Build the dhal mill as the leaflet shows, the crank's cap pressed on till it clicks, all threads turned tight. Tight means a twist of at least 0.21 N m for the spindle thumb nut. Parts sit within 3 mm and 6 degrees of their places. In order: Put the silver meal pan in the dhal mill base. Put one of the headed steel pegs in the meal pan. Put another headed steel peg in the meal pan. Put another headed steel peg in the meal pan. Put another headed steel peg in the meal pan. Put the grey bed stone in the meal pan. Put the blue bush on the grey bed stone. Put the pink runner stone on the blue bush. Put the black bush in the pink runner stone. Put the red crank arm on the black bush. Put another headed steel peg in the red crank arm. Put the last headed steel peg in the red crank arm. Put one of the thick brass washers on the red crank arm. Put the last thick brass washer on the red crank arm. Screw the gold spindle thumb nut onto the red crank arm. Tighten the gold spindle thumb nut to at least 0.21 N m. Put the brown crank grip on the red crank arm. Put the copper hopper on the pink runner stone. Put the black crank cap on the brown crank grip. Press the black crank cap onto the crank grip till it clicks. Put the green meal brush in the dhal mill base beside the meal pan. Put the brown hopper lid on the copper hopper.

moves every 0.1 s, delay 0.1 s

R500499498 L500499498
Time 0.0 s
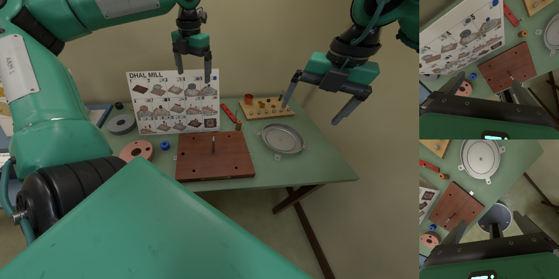C550 R563561324499600500583501445110e627520257 L486563375500600499583500444110e398521347

B502500504
B506498515
B513497530
B520496544
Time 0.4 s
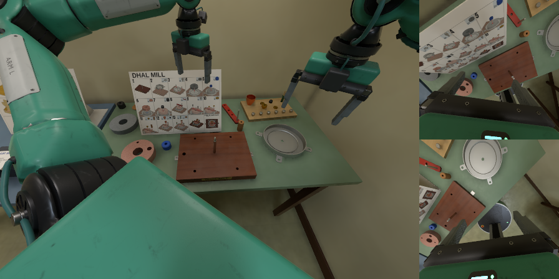C550 R563561324499600500583501445110e628520258 L486563375500600499583500444110e398521348

B525495556
B529494566
B532494573
B534494577
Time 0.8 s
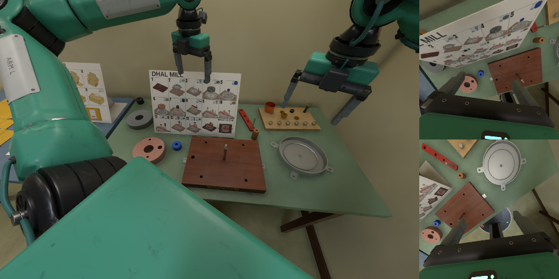C550 R563561324499600500583501445110e627520253 L486563375500600499583500444110e400521348

L500499499 B534494576
B532494573
B529495567
R500499498 B525495557
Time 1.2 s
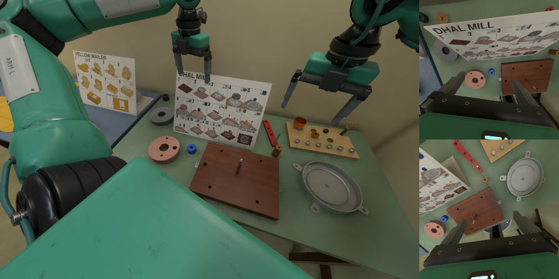C550 R563561324499600500583501445110e627520257 L485563375500600499583500444110e397521346

B519496544
B513497531
B507499516
hold
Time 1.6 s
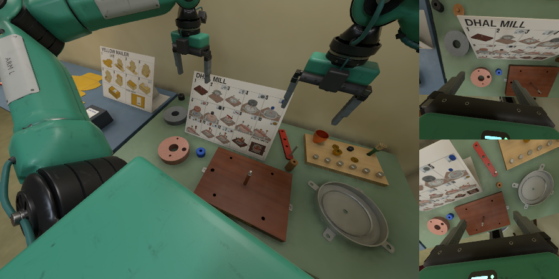C550 R563561324500600500583500445110e627520256 L485563375500600499583500444110e398521347

hold
R508508494500502500460 L491496490500500500460
R517519490500504500460 L480495482500500500460
R526530485500506500460 L469496474500500500460
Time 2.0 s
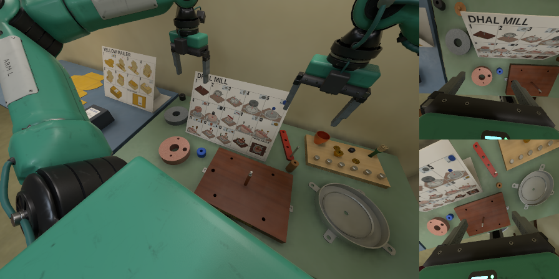C550 R565563323500600500582500443094e628521257 L483562373500600499583499444098e397521346

R530535483500508500460 L462498468500500500478
R532539482500508500460 L459504465e465531481
R531540482500508500476 L460509466
R530541483501507500500e520522474 L467512472500500501500
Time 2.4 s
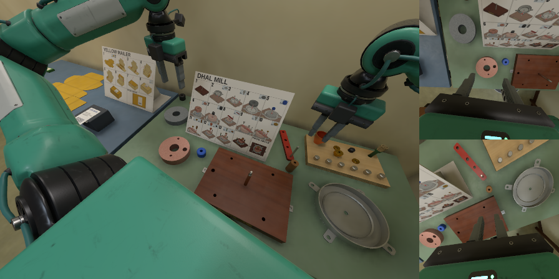C550 R579581316499600500575501434020e640532245 L466564359500600499583499444065e379536338

R530543483500507500500e518522474 L475511479
R529543484500507500500e516521475 L487506488
R528543484500507500500
R527544484500507500500 L500499498
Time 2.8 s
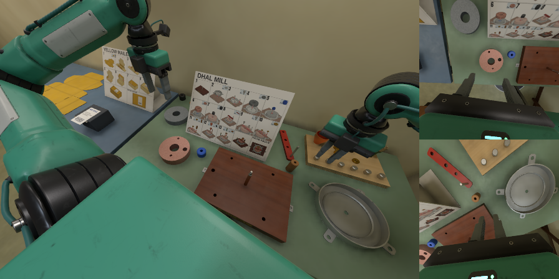C550 R591599310499600500568501427020e647540235 L459567354500600499583500444065e374544334

R527544485500506500500
R526545485500506500500
R524543486501506500500
R520538488501505499500
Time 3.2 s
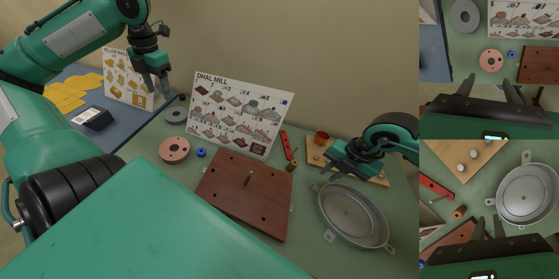C550 R600615305499600500562501421020e650548228 L459567354500600499583500444065e374544334

R515528491500504499500
R509516494
hold
hold
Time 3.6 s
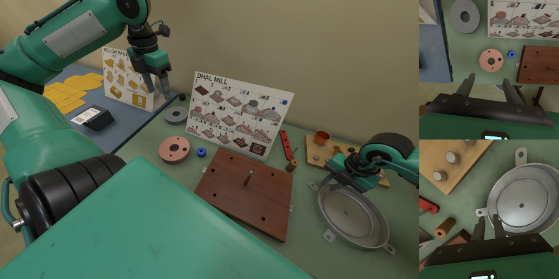C550 R606626302500600501558501419020e652555222 L459567354499600499583500444065e374544334

hold
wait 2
R499498499 L500498498
Re500496501 L500498497
hold
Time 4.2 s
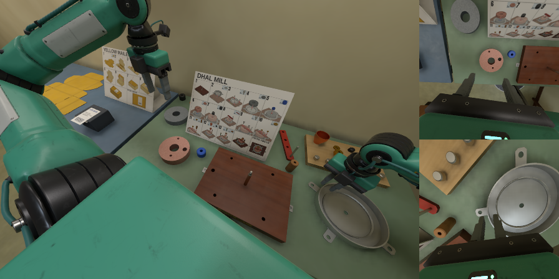C550 R606625302500600501558501419020e652555222 L459567354499600499583500444065e374544334

hold
hold
R500508500 L500499499
R499516501
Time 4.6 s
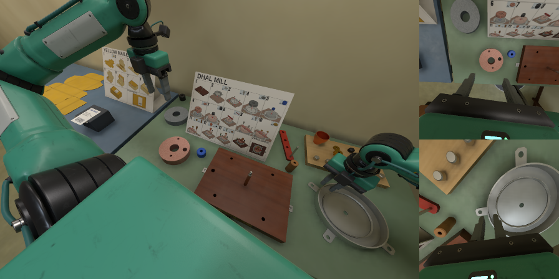C550 R606627302500600501558501419020e652555223 L459567353499600499583500444065e374545334

R499520500
R500519500
R500518499
R500516499
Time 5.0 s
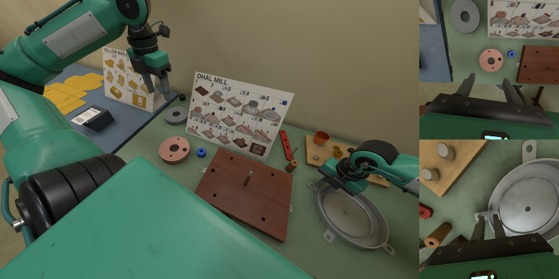C550 R605634303500600500558501419020e652558224 L459567353499600499583500444065e374545334

R500510499
hold
hold
R500500499501500500481
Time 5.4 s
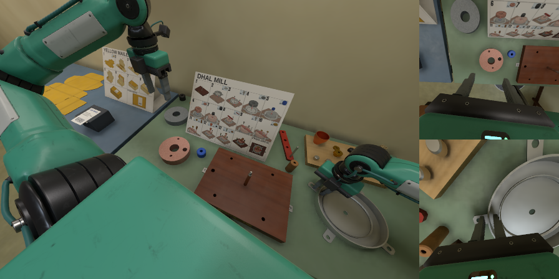C550 R605638303500600501558501419020e652560224 L459567353499600499583500444065e374545334

hold
hold
hold
R500498499
R497488500
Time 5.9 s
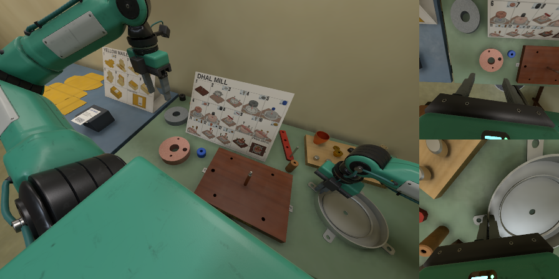C550 R605638303500600501558501419003e652560224 L459567353499600499583500444065e374545334

R492476502500501500500
R478467506499503500500e495482518
R462463510499504499500e491481531
R454464514499504499500e487484539
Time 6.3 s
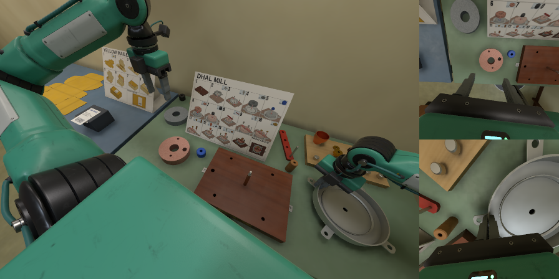C550 R596627305499600502555502416003e650555229 L459567353499600499583500444065e374545334

R453466515499504499500e485484540
R453469514499504500500e481483542
R452469514499504499500
R452471514499504499500
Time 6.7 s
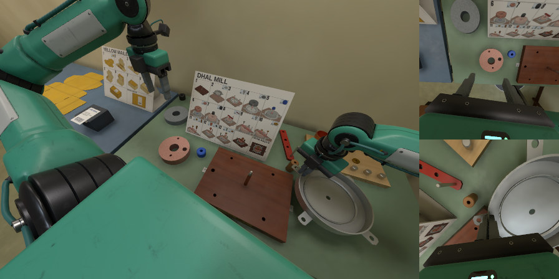C550 R577614312499600502549502413003e643548245 L459567353499600499583500444065e374544334

R451472514499504500500
R451471514499504500500
R452472514499504500500e468482539
R451477514499504499500e465483539 L500499498
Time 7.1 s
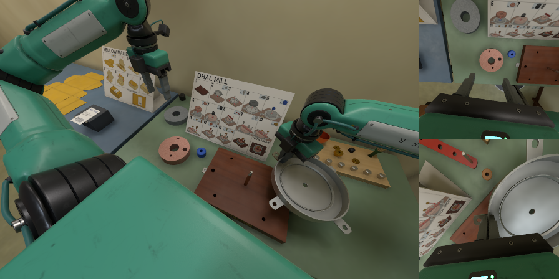C550 R556603318498600501543502410003e632541262 L459567353499600499583500444065e374544334

R449482515500505499500e461487539
R447490515499505500500e458492539
R448495516499505500500e458496536
R455498513499504500500e460498531
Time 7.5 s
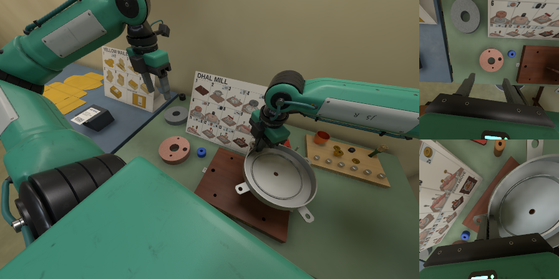C550 R535599325499600501536502407003e616537277 L459567353499600499583500444065e375544334

R465498509499503500500e467498523
R481498504
R494498500
hold
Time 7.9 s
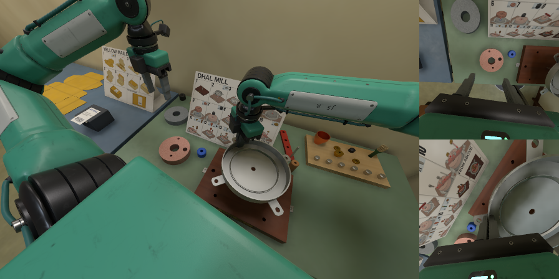C550 R525599328498600501533502406003e608536283 L459567353500600499583500444065e375544334

hold
R501498498498500499500
hold
R500501499498500498500
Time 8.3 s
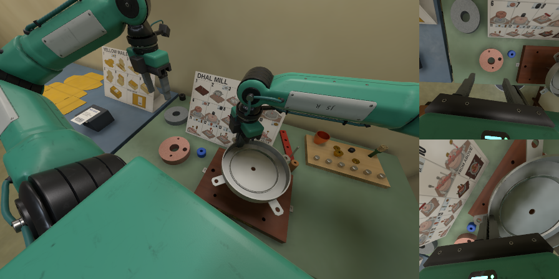C550 R525599328498600501533501406003e608537283 L459567353499600499583500444065e375544334

R500506500497500498500
R500510499
R500511499497500499500
R501511498
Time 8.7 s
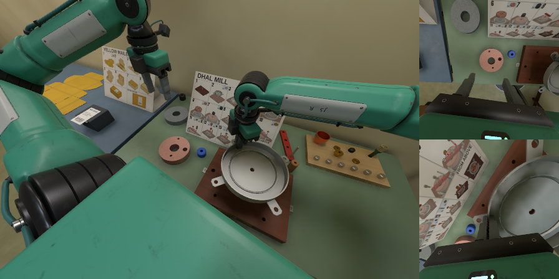C550 R525603328500600499533499406003e606539284 L459567353499600499583500444065e375544334

R501514498
R501518497
R500520498
R500520498
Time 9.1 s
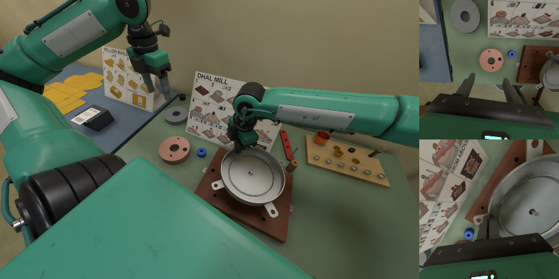C550 R525609328500600498533498406003e606542285 L459567353499600499583500444065e375544334

R500521499
R500520499
R500520499
R500520499
